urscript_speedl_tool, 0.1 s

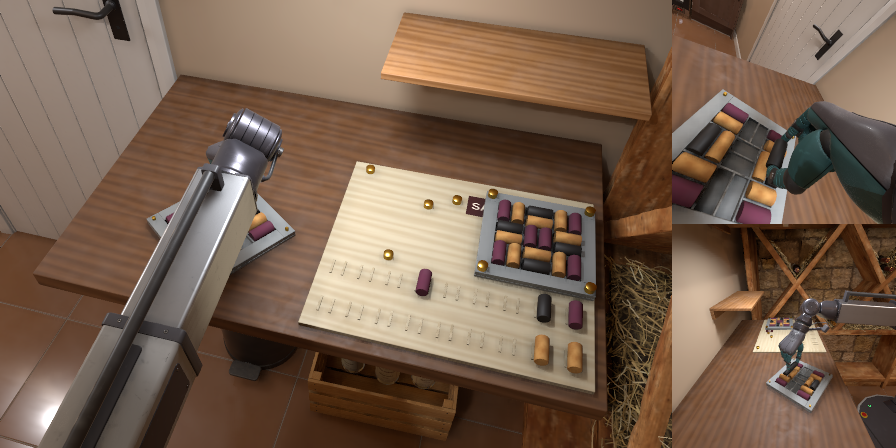R -197 786 767, 0 100 1, -53 -1 85, 19, tips 15 18 122, 15 72 123, 7 32 69, -8 29 64, -17 31 56. Base. Camera 1725, 0 75 66, 100 0 0

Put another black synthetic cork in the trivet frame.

speedl(in_tool([0.086, 0.129, 0.040, 0.01, 0.07, -0.25]), a=5)
rq_move(244)
set_thumb([0.000, 0.000, 0.000])
set_index([0.000, 0.000, 0.000])
set_middle([0.000, 0.000, 0.000])
set_ring([0.000, 0.000, 0.000])
set_little([0.000, 0.000, 0.000])
set_base([0.000, 0.000, 0.00])
